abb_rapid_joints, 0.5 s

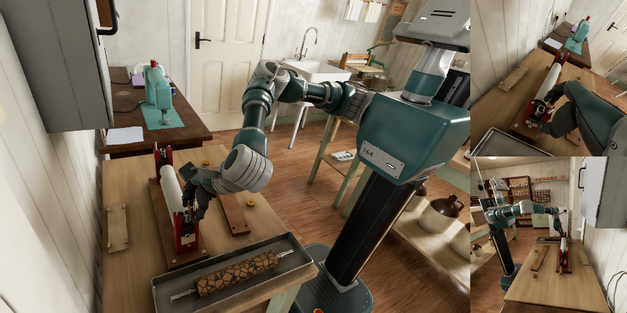R joints 102 9 -112 72 -103 100 -26, 648 -51 908, 28 1 -96, 1 -100 -1, 42, tips 16 18 124, 24 74 126, 6 76 126, -10 42 57, -22 41 51. Torso joints 600. Base. Camera 765 343 1339, -40 -74 -55, -90 42 10
MoveAbsJ [102.5,9.1,-111.9,71.6,-103.0,100.3,-26.0], vmax, fine, tool0;
g_MoveTo 42.4;
Set_thumb [15.6,17.9,124.4];
Set_index [24.5,74.2,125.6];
Set_middle [5.8,76.4,125.8];
Set_ring [-9.9,41.8,57.2];
Set_little [-22.2,41.3,51.5];
Set_torso [599.8];
Set_base [0.0,0.0,0.0];

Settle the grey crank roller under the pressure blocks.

MoveAbsJ [112.6,16.8,-113.3,88.3,-100.9,100.4,-32.8], vmax, fine, tool0;
g_MoveTo 76.1;
Set_thumb [14.6,1.5,124.4];
Set_index [24.2,92.8,125.7];
Set_middle [6.4,92.4,125.8];
Set_ring [-9.8,40.6,65.1];
Set_little [-21.5,39.1,58.4];
Set_base [-0.1,0.0,0.0];
